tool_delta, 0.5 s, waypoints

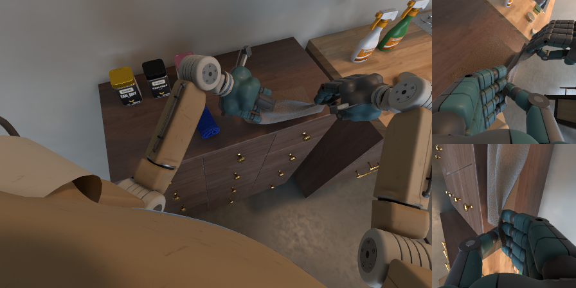R 375 550 477, -15 75 65, -26 -66 70, 0, tips 0 -12 180, 43 5 183, 14 5 183, -14 5 183, -43 5 183. L 142 538 438, 68 70 22, 66 -45 -59, 0, tips 0 11 179, 43 -5 183, 14 -5 183, -14 -5 183, -43 -5 183. Camera 1613, 0 87 49, 100 0 0

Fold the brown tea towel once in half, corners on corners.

R501453494500504501500t500531482i500487494m500487494r500487494l500487494 L483525500490500558500t500472485i500513494m500513494r500513494l500513494
